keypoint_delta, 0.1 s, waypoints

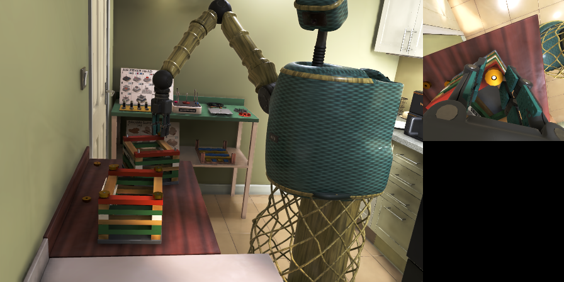R -191 461 1626, 0 100 0, 90 0 -44, 35. Base. Camera 626, 2 29 96, 100 -9 0

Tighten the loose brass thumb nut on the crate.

R501500499495500500504500498 B500500500
